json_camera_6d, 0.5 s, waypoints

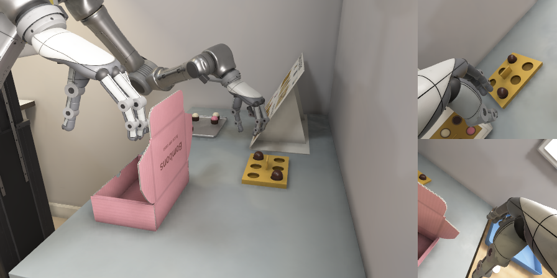R -163 -23 498, 2 93 38, 97 8 -25, 104, tips 9 -10 133, 25 112 135, 7 113 135, -11 113 131. L 119 -30 964, 5 93 36, -84 -15 52, 36, tips 14 -25 134, 25 -76 136, 7 -77 136, -11 -43 71. Base. Camera 431, -2 -93 -38
{"right": {"position": [-0.163, -0.023, 0.498], "rotation": [0.260, -0.369, 0.892, 0.965, 0.085, -0.246], "gripper": 0.104, "thumb": [0.009, -0.010, 0.133], "index": [0.025, 0.112, 0.135], "middle": [0.007, 0.113, 0.135], "ring": [-0.011, 0.113, 0.131]}, "left": {"position": [0.119, -0.030, 0.964], "rotation": [-0.540, 0.332, -0.773, -0.840, -0.155, 0.521], "gripper": 0.036, "thumb": [0.014, -0.025, 0.134], "index": [0.025, -0.076, 0.136], "middle": [0.007, -0.077, 0.136], "ring": [-0.011, -0.043, 0.071]}, "base": [0.000, 0.000, 0.000]}

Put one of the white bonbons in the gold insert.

{"right": {"position": [-0.163, -0.024, 0.499], "rotation": [0.260, -0.368, 0.893, 0.965, 0.084, -0.247], "gripper": 0.104, "thumb": [0.009, -0.010, 0.133], "index": [0.025, 0.112, 0.135], "middle": [0.007, 0.113, 0.135], "ring": [-0.011, 0.113, 0.131]}, "left": {"position": [0.009, -0.092, 1.116], "rotation": [-0.708, 0.277, -0.650, -0.705, -0.228, 0.671], "gripper": 0.036, "thumb": [0.015, -0.024, 0.134], "index": [0.026, -0.077, 0.136], "middle": [0.007, -0.078, 0.136], "ring": [-0.011, -0.043, 0.071]}, "base": [0.000, 0.000, 0.000]}
